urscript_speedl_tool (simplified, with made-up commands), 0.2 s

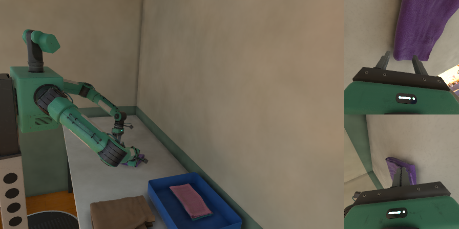R -147 841 1454, 13 64 75, -12 76 -63, 3. L -319 825 1628, -5 97 -25, -19 -25 -95, 64. Base. Camera 889, 3 32 95, 99 -11 0

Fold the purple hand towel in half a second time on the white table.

right: speedl(in_tool([0.000, 0.006, -0.008, 0.01, 0.00, 0.00]), a=5)
right: rq_move(251)
left: speedl(in_tool([0.000, 0.000, 0.000, 0.00, 0.00, 0.00]), a=5)
left: rq_move(107)
set_base([0.000, 0.000, 0.00])
